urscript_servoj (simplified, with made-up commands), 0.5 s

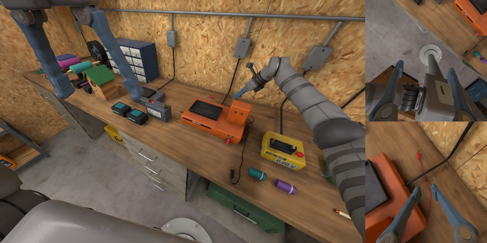R joints 80 22 -60 49 -130 86 -53, 804 -173 117, 41 34 -85, 74 -67 9, 28. L joints 147 51 -90 119 -89 140 -146, 265 213 408, 0 0 -100, 18 -98 0, 124. Camera 100 18 530, 69 15 -70, 22 -98 0
right: servoj([1.3943, 0.3794, -1.0528, 0.8499, -2.2625, 1.4931, -0.9230])
right: rq_move(197)
left: servoj([2.5575, 0.8978, -1.5675, 2.0750, -1.5587, 2.4389, -2.5523])
left: rq_move(0)

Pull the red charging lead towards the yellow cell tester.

right: servoj([1.2970, 0.3617, -0.9887, 0.8148, -2.2659, 1.3563, -0.7445])
